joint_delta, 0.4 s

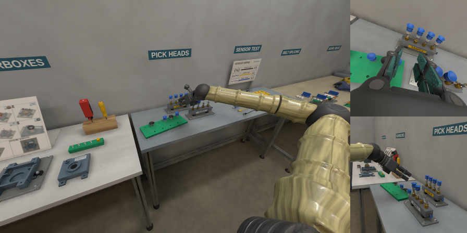R joints 118 79 65 113 -122 -49 -130, 800 -497 1015, 80 -2 -60, -3 -100 0, 38. Torso joints 556. Camera 127 -44 1424, 73 -41 -55, -50 -87 0

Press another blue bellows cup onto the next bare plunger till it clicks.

R468452493547430499599500 T498
